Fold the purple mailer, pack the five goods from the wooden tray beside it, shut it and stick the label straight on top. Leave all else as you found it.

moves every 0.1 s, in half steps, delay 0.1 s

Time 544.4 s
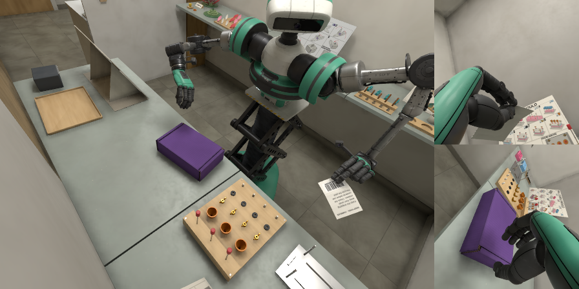C547 R480650447481592466569488428037t515521624i521573625m504573625r488573622l473575609e488631556 L604629345420526446516596523000t514461623i524450625m506448625r490458557l478458552e664564397

Rt500501500i500496500m500496500 L387502545516524504500
Rt500502500i500496500m500496500 L386500546515522503500
Rt500501500m500500501 L386500546515522503500
Rt501517496i500493499m500497499 L386502546515524503500e498544469
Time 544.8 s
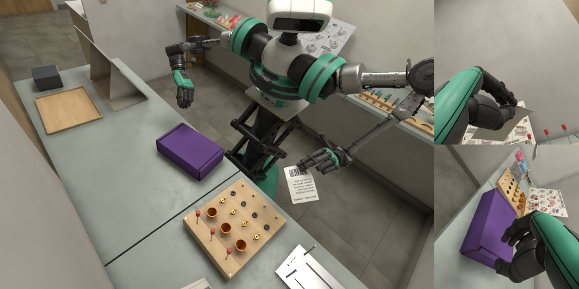C547 R480650447481592466569488428030t515525624i521569625m504570625r488570622l473572609e488631556 L579629355412529462517593531000t514461623i524450625m506448625r490458557l478458552e665568394

Rt500502500i500499500m500499500 L386504546515524503500e497558463
R498500497t501509498i500494499m500495499 L387504548515524503500
R491498477507498496500t499489503i500504501m500500501 L388504550516524504500
R485496455512494493500 L392508552516524504500
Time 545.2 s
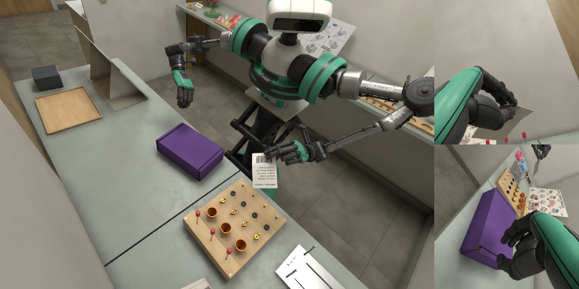C547 R480650446481592467569488428017t516534622i521565624m504568625r488570622l473572609e488631556 L555630366407530481521590538000t514461623i524450625m506448625r490458557l478458552e665580387

R482494441517492493500t499491502 L395512555518524503500
R480494438517492493500m500501500 L401514556518526503500
R481494439517492493500 L407514562518528503500
R483494443517492493500 L410516564519528505500
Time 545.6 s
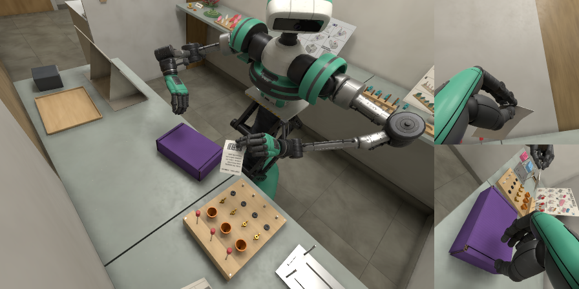C547 R476649433489597478573493432030t515525625i521569625m504569625r488570622l473572609e482635532 L531634380404528505527585546000t514461623i524450625m506448625r490458557l478458552e661614380

R483494443517494493500 L410518564519528505500
R480496442515494494500 L411522566521528504500
R479496440515492494500 L410522567520528502500t501494498m500504498
R482496441517492493500 L410524567518528503500
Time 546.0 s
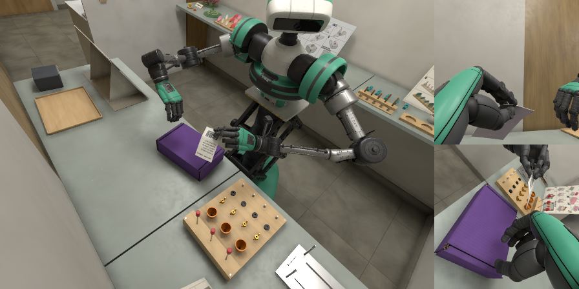C547 R472649423495599488576496435030t515525625i521569625m504569625r488570622l473572609e480632517 L514637392406523525533580551000t514461623i524450625m506448625r490458557l478458552e652635381

R483496440517492493500 L417524560515522503500
R484496445515494494500 L428528552513516502500
R490496467508496498500 L443532541507510500500
L455534531
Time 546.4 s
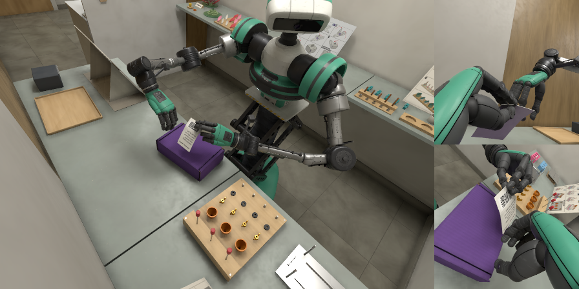C547 R469648411501600500579499439030t515525625i521569625m504569625r488570622l473572609e482623497 L498642405410518540539575553000t515461623i524450625m507448624r490458557l478458552e634650384

R498498501 L473522518
hold
L500502500
hold
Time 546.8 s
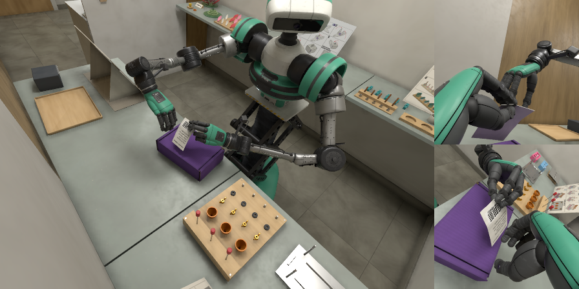C547 R469648411500600500579500439030t515525625i521569625m504569625r488570622l473572609e483622494 L493646408411518541540575553000t515461623i524450625m507448624r490458557l478458552e627654386

L500502500502498499500
L501506502505494501500
L502510503509488507500
L504512502510484508500
